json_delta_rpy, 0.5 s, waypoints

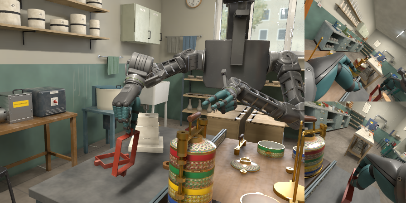R 774 -359 213, 6 9 -99, 96 -29 3, 3, tips 14 34 124, 16 58 125, 7 45 62, -10 43 56. L 585 -125 269, 57 -77 -28, -80 -59 0, 23, tips 15 -20 124, 15 -73 126, 6 -44 74, -10 -40 66. Base. Camera 1446 -141 424, -96 -22 -18, -23 97 3

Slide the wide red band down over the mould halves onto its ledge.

{"right": {"position": {"x": -7.7, "y": 10.4, "z": 25.6}, "rotation": {"roll": 0.0, "pitch": 0.1, "yaw": 2.1}, "grip": 0.00, "thumb": {"thumb_x": 1.5, "thumb_y": 11.7, "thumb_z": -3.5}, "index": {"index_x": 1.9, "index_y": -11.4, "index_z": -4.7}, "middle": {"middle_x": 0.0, "middle_y": 0.0, "middle_z": -0.1}, "ring": {"ring_x": 0.0, "ring_y": -0.7, "ring_z": -0.2}}, "left": {"position": {"x": 0.2, "y": 0.3, "z": 0.1}, "thumb": {"thumb_x": 0.1, "thumb_y": 0.5, "thumb_z": 0.0}, "index": {"index_x": -0.2, "index_y": -0.2, "index_z": 0.0}, "middle": {"middle_x": -0.1, "middle_y": 0.0, "middle_z": 0.1}, "ring": {"ring_x": 0.0, "ring_y": 0.0, "ring_z": 0.6}}}
